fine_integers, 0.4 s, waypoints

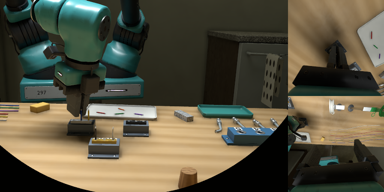R 643 -309 1145, 0 0 -100, 0 -100 0, 94. L 678 -67 873, -23 -11 -97, -46 89 1, 6. Camera 1346 -107 1067, -93 27 -24, 27 96 3
64306,-30903,114492,-31414,0,2,9400,67822,-6683,87259,6838,-28110,749,593

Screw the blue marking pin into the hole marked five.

64314,-30894,114494,-31416,-1,2,9400,68789,-7139,87253,16202,-24363,2032,797
